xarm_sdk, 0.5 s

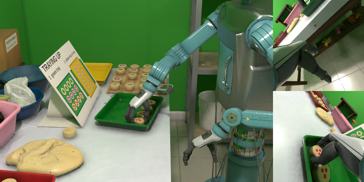R 511 108 803, 0 0 -100, 90 43 0, 39, tips 15 19 124, 21 73 125, 4 74 125. L 275 240 695, 0 0 -100, -100 0 0, 96, tips 15 12 123, 21 -106 124, 4 -106 125. Base. Camera 560 1309 1449, -3 -92 -39, -100 4 -1
right.set_servo_cartesian([511.3, 108.1, 802.8, -180.0, 0.0, 115.7])
right.set_gripper_position(349)
right.move_thumb(14.7, 19.0, 124.4)
right.move_index(20.9, 73.2, 125.3)
right.move_middle(4.0, 73.6, 125.3)
left.set_servo_cartesian([275.3, 240.1, 695.4, 180.0, 0.0, -90.0])
left.set_gripper_position(850)
left.move_thumb(15.2, 12.0, 123.1)
left.move_index(21.2, -105.6, 124.2)
left.move_middle(4.1, -106.2, 125.3)
base.move(0.0, 0.0, 0.0)

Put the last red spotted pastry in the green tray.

right.set_servo_cartesian([511.2, 108.1, 803.3, -180.0, 0.0, 115.7])
right.set_gripper_position(398)
right.move_thumb(14.6, 15.8, 124.6)
right.move_index(21.0, 76.3, 125.4)
right.move_middle(4.0, 76.7, 125.5)
left.set_servo_cartesian([275.1, 240.2, 695.4, 180.0, 0.0, -90.0])
base.move(0.1, 0.0, 0.0)
